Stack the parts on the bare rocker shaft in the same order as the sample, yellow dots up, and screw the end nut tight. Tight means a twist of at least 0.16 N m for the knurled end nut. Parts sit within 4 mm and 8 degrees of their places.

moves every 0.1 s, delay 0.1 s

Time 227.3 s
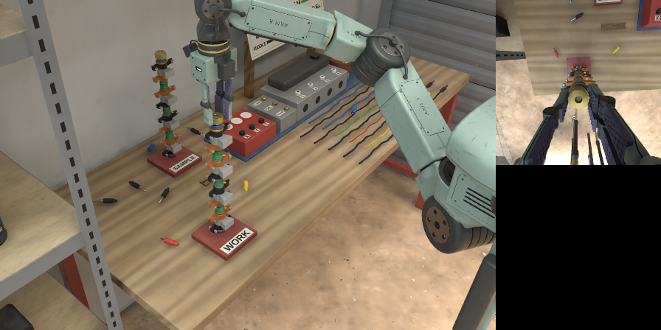C538 R484646486500600499576501565030e569615491

R500500501500556500500
R500500501500555500500e499502501
R500500500500554500500e498502501
R500500500500555500500e499501500
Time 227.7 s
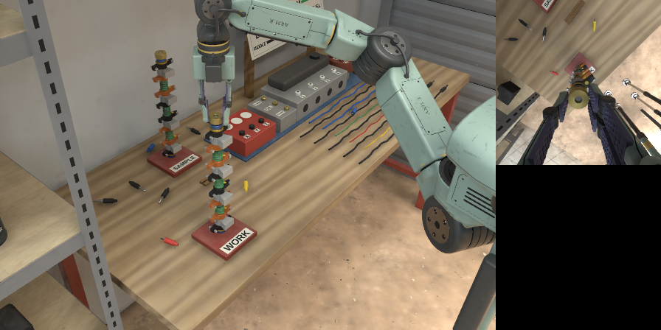C538 R484646486499600500600501493030e569614491

R500500500500555500500e499501500
R500500501500554500500
R500500501500546500500
R500500500500536500500
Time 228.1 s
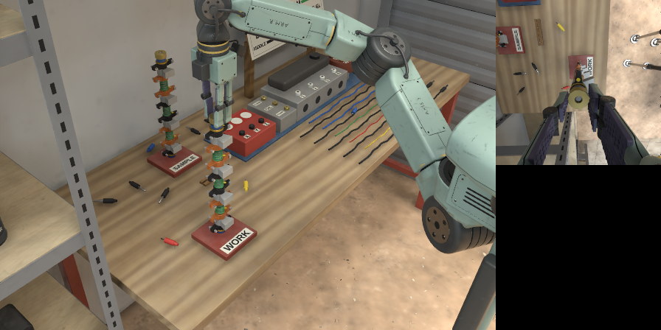C538 R483646486499600500567501426030e569614491

R500499500500520500500
R500499500500508500500
hold
hold
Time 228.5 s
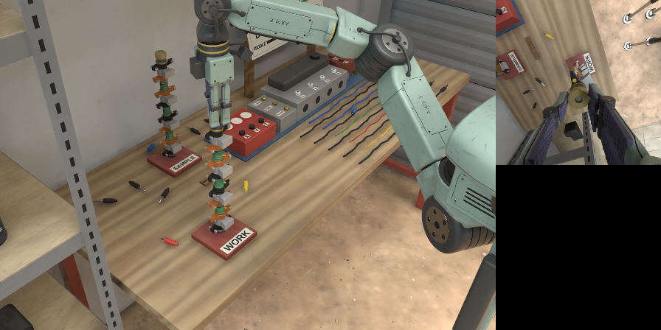C538 R483646486500600500546501411030e570612489

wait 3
R501498500
hold
hold
R500498500500487500510
R500498500500472500509
R500499500500459500500
R500501500500450499500
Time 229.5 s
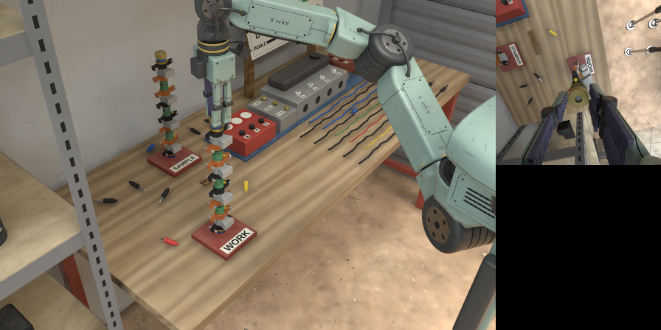C538 R484645486499600500561501421037e570613490

R500501500500447499500e494515507
R500501500500445500500
R500501500500446500500
R500500500500446500500
